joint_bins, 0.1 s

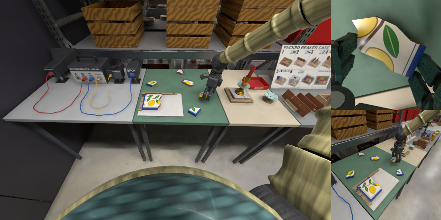R joints 143 31 5 108 -43 -42 -27, 698 -389 48, 0 0 -100, 73 -68 0, 86. Torso joints 530. Camera 128 -13 576, 66 -9 -74, -14 -99 0

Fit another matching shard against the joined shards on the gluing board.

128 124 135 129 129 126 124 164 127
